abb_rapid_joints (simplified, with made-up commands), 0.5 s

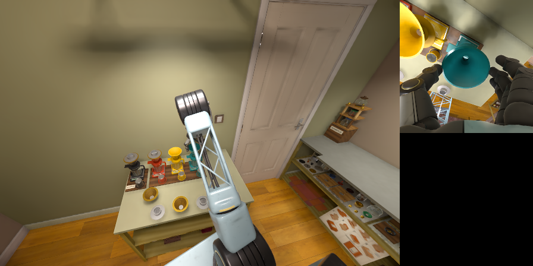R joints 2 46 -18 84 16 51 55, 806 -191 256, 0 -2 -100, 16 -99 2, 106, tips 0 -67 176, 30 72 178, 0 62 179, -30 72 178. Torso joints 631. Base. Camera 19 163 999, 73 -38 -58, -46 -89 0
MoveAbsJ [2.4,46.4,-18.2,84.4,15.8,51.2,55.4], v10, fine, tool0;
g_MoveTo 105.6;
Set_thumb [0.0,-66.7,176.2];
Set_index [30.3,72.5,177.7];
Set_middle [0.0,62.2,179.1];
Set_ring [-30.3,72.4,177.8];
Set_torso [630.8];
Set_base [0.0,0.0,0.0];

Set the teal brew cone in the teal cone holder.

MoveAbsJ [2.7,47.2,-18.0,84.2,16.0,50.6,55.3], v20, fine, tool0;
g_MoveTo 90.9;
Set_thumb [0.0,-60.2,176.8];
Set_index [30.3,72.4,177.6];
Set_middle [0.0,51.6,178.9];
Set_ring [-30.3,72.3,177.6];
Set_base [0.1,0.0,0.0];
